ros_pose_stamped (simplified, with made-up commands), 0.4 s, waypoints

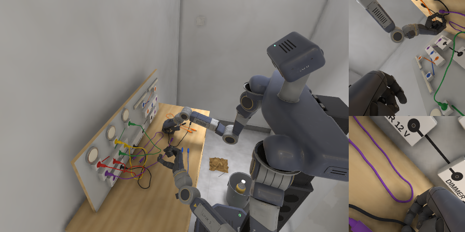R 530 -330 -2, -1 -14 -99, 100 -5 0, 0, tips 17 38 107, 20 52 108, 7 44 65, -10 42 58, -22 41 53. L 475 52 231, 93 -30 19, 31 95 0, 11, tips 18 -28 107, 17 -65 108, 6 -43 74, -10 -40 66, -21 -39 59. Base. Camera 302 626 878, 16 -79 -59, -98 -21 2
right_pose: {position: {x: 0.5302, y: -0.3301, z: -0.0024}, orientation: {x: 0.722, y: 0.688, z: -0.050, w: 0.048}}
right_gripper: {position: 0.0000}
right_thumb: {thumb_x: 0.0174, thumb_y: 0.0384, thumb_z: 0.1068}
right_index: {index_x: 0.0197, index_y: 0.0523, index_z: 0.1079}
right_middle: {middle_x: 0.0066, middle_y: 0.0442, middle_z: 0.0655}
right_ring: {ring_x: -0.0103, ring_y: 0.0419, ring_z: 0.0580}
right_little: {little_x: -0.0217, little_y: 0.0409, little_z: 0.0530}
left_pose: {position: {x: 0.4749, y: 0.0517, z: 0.2313}, orientation: {x: 0.099, y: 0.630, z: -0.119, w: 0.761}}
left_gripper: {position: 0.0112}
left_thumb: {thumb_x: 0.0176, thumb_y: -0.0281, thumb_z: 0.1066}
left_index: {index_x: 0.0175, index_y: -0.0652, index_z: 0.1076}
left_middle: {middle_x: 0.0063, middle_y: -0.0435, middle_z: 0.0741}
left_ring: {ring_x: -0.0100, ring_y: -0.0402, ring_z: 0.0659}
left_little: {little_x: -0.0214, little_y: -0.0392, little_z: 0.0595}
base: {forward: 0.0000, left: 0.0000, turn_left: 0.000}

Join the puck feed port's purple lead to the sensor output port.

right_pose: {position: {x: 0.5297, y: -0.3303, z: -0.0014}, orientation: {x: 0.720, y: 0.691, z: -0.050, w: 0.048}}
right_gripper: {position: 0.0140}
right_thumb: {thumb_x: 0.0172, thumb_y: 0.0250, thumb_z: 0.1070}
right_index: {index_x: 0.0172, index_y: 0.0684, index_z: 0.1076}
right_middle: {middle_x: 0.0066, middle_y: 0.0432, middle_z: 0.0739}
right_ring: {ring_x: -0.0103, ring_y: 0.0398, ring_z: 0.0626}
right_little: {little_x: -0.0216, little_y: 0.0397, little_z: 0.0582}
left_pose: {position: {x: 0.4751, y: 0.0519, z: 0.2312}, orientation: {x: 0.099, y: 0.630, z: -0.119, w: 0.761}}
left_gripper: {position: 0.0114}
left_thumb: {thumb_x: 0.0176, thumb_y: -0.0279, thumb_z: 0.1067}
left_index: {index_x: 0.0173, index_y: -0.0653, index_z: 0.1077}
left_middle: {middle_x: 0.0063, middle_y: -0.0435, middle_z: 0.0743}
left_ring: {ring_x: -0.0101, ring_y: -0.0409, ring_z: 0.0659}
left_little: {little_x: -0.0211, little_y: -0.0392, little_z: 0.0596}
